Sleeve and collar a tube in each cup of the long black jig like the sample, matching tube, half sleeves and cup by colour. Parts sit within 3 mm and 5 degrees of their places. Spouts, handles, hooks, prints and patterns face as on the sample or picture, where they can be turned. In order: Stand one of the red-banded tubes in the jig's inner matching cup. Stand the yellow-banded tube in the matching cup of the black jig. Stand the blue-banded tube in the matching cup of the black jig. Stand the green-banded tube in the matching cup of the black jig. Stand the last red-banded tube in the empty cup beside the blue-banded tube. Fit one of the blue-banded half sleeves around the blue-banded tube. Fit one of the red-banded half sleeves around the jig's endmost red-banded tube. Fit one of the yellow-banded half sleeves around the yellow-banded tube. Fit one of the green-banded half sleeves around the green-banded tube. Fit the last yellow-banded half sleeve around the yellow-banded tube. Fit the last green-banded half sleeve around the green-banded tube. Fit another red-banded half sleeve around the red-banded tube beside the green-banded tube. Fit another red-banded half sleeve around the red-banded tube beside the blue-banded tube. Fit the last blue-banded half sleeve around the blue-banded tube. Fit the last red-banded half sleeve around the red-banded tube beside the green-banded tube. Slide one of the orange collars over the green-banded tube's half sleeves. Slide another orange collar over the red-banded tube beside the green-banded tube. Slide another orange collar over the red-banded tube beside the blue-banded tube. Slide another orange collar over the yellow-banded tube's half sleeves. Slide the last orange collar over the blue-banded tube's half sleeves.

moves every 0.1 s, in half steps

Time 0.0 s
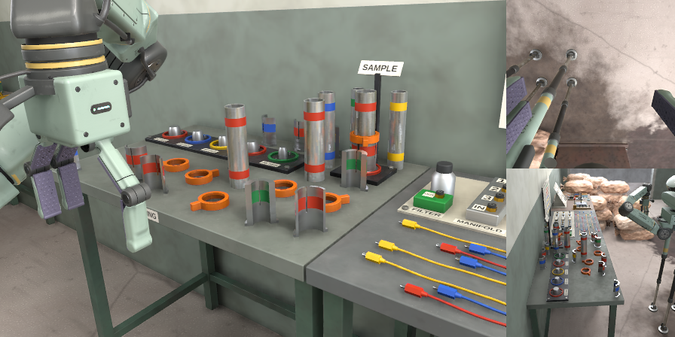C520 R458548346500600500576500435120e447515432

hold
R500494500
R500480500e500482500
R500464500e500464500
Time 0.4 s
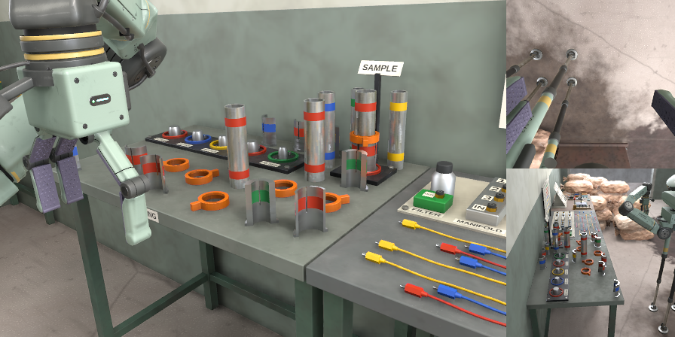C520 R458545347500600500576500435120e447514432

R500452500e500452500
R500454500e500454500
R500460500e500458500
R500474500e502470501
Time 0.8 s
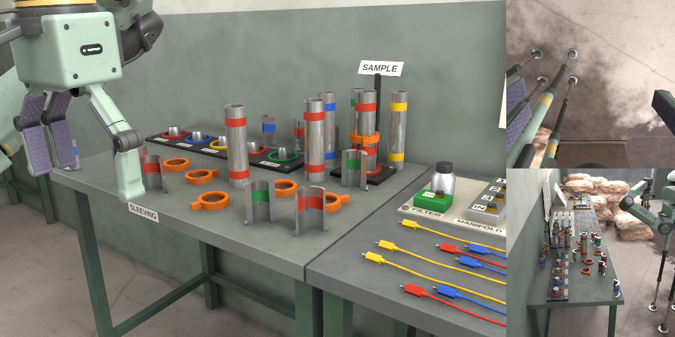C520 R458536346500600500576500435120e447504432

hold
hold
hold
hold
hold
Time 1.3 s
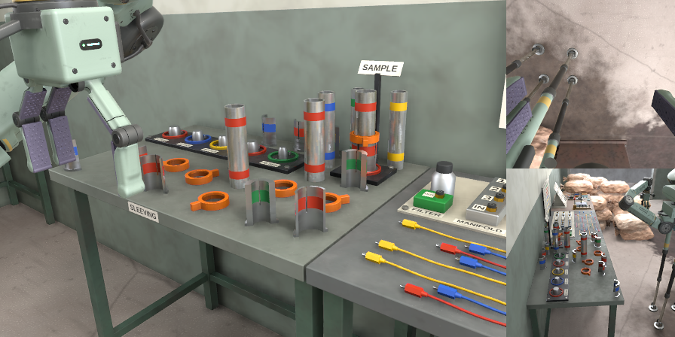C520 R458536347500600500576500435120e447503432

B502499500
B508496500
B517491500
B527485500
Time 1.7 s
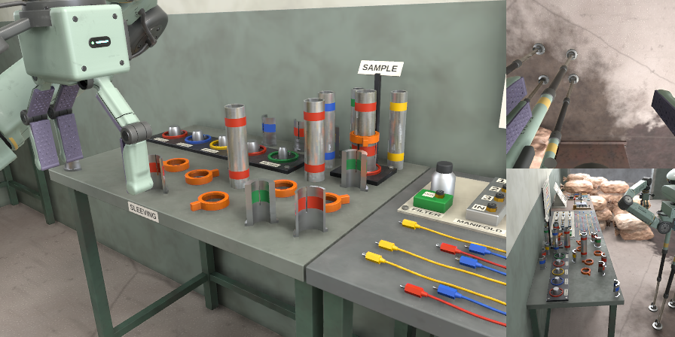C520 R460535348500600500576500435120e451503433

B537480500
R503502500 B544477500
B551474500
B556471500
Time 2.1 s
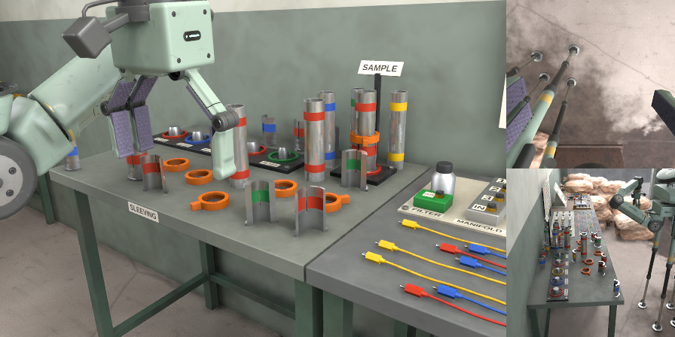C520 R479535355500600500576500435120e469503441

B559468500
B561467500
B560468500
B559469499
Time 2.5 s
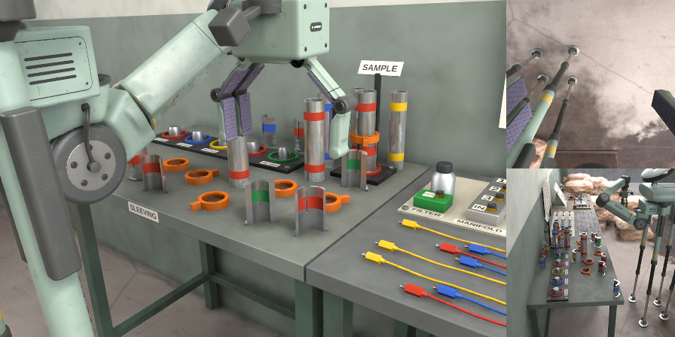C520 R507536366500600500576500435120e496503451

B555471499
B552473500
B544476500
B537480500
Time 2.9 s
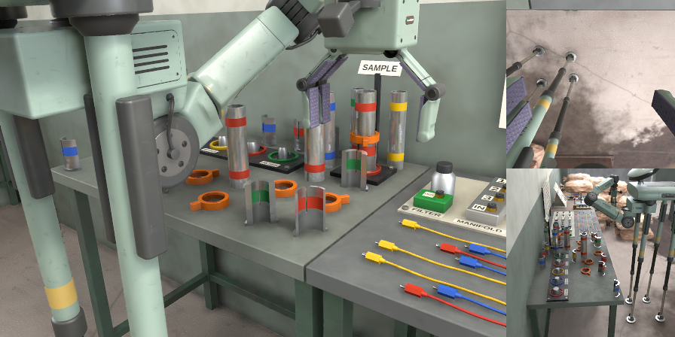C520 R530536375500600500576500435120e519503460

B528485500
B519490500
B509495500
hold
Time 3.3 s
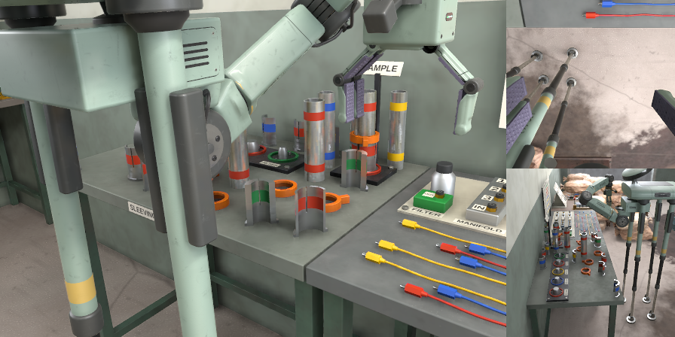C520 R539536379500600500576500435120e529503464

hold
hold
hold
R500502517500496500500
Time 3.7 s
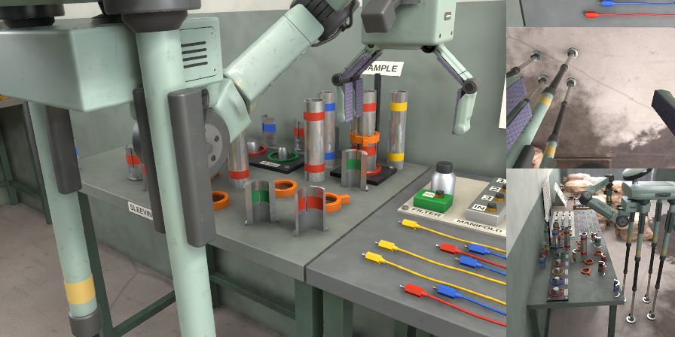C520 R539536379500600500576500435120e529503464

R498502540500492500500
R496504571500486500500
R496506598500480500460
R496506615500474500460
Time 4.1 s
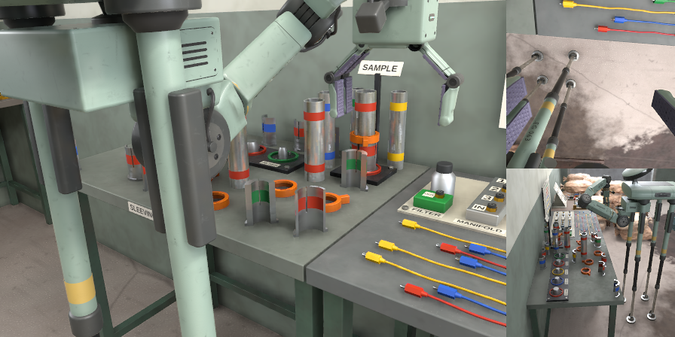C520 R538536392500600500582500443120e521507475

R495506627502472501460e392522588
R494506629502472501460e371508577
R492506630502472501460e357500565
R494508629502472501467e356496546
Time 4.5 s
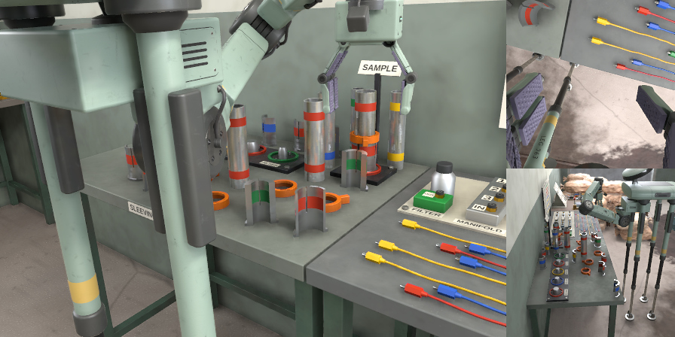C520 R537538419500600499592500461091e496512492

R495508627502472501500e360492530
R494506629502472501500e374500518
R494506629503474500500e382492503
R496508633503472500500e398500501
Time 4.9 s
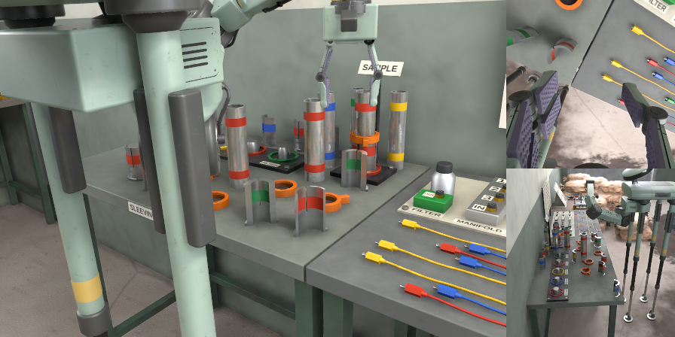C520 R536539446500600499598500480067e468511497

R496506633503472500500e413496494
R496508633500472500500e427496489
R494508631502472501500e444502492
R492508630503472500500e464512499
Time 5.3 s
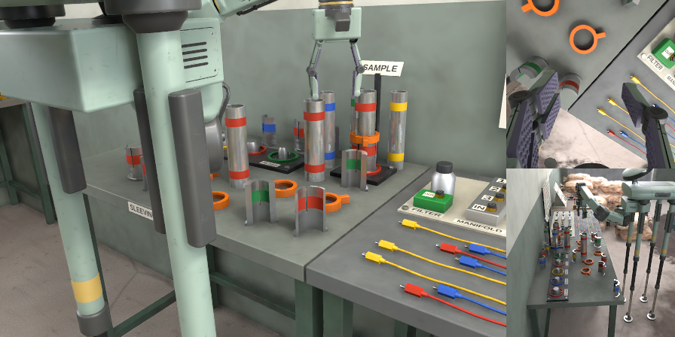C520 R535541474500600499600500500067e453512495

R495510630503472500500e476516502
R496512628502472501500e482502497
R498514626502472501500e487480488
R497516621503474500500
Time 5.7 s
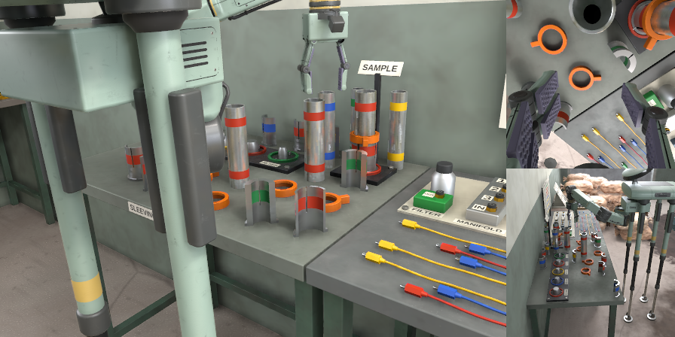C520 R533543501500600498598501521067e449512495

R496518608503478500500
R498522578503484500500
R500522547503490500500
R502512521
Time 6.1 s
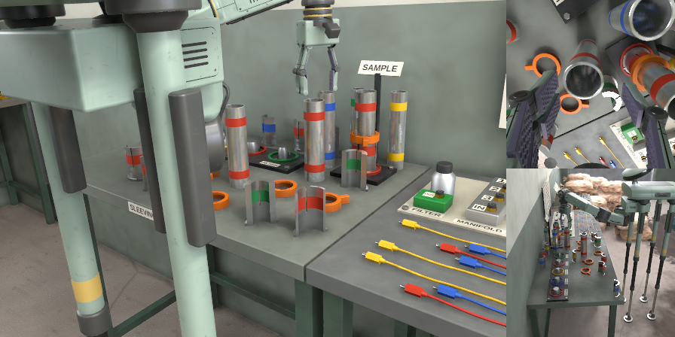C520 R532548518500600499595501533067e449514496

R503504507503498500500
hold
hold
R495504494
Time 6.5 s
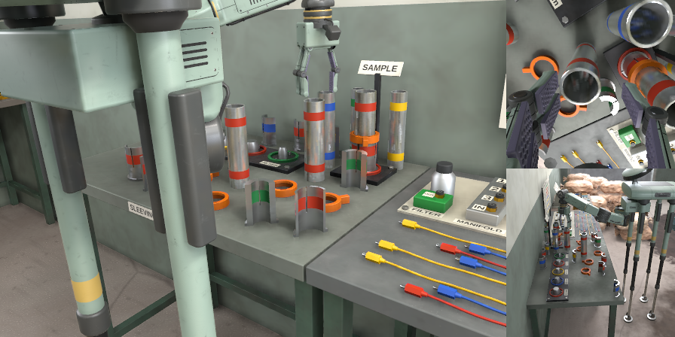C520 R533548519500600500594500534067e450514496

R490510490
R490516490
R493522493
R498534496
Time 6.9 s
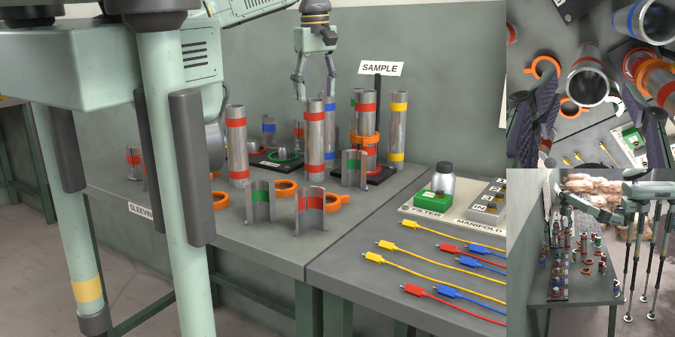C520 R531551517500600500594500534067e447516496

R498544499
R499544502
R500534500
R500524500
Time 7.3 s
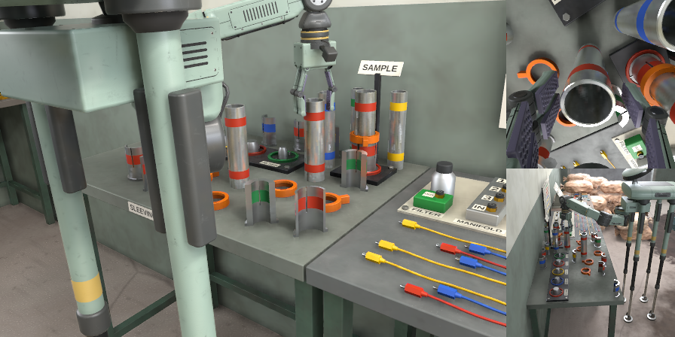C520 R531560517500600500594500534067e445520497

R500516500
R500508500
hold
hold
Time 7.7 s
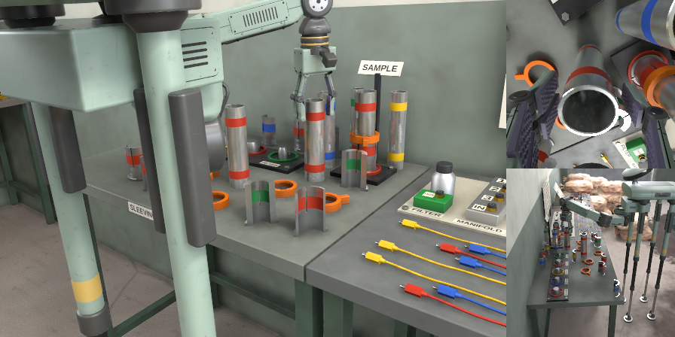C520 R531562517500600500594500534067e445521497

R502500501500500500467
hold
R500500500
hold
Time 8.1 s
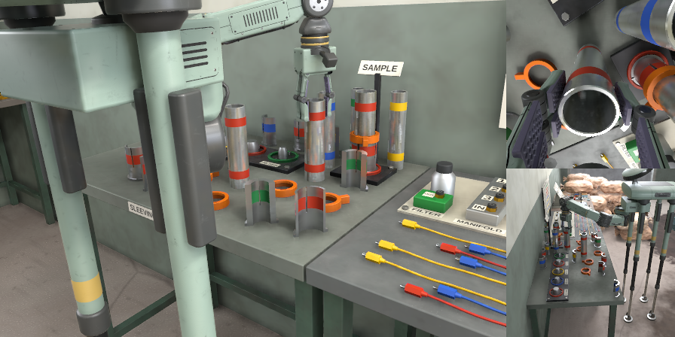C520 R531562517500600500594500534049e445521497

hold
hold
hold
hold
R499488502
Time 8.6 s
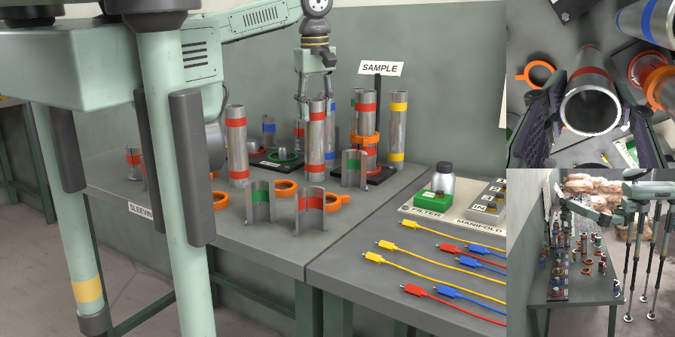C520 R531562517500600500594500533049e445521497

R498474503
R490454510
R480444518
R464440536
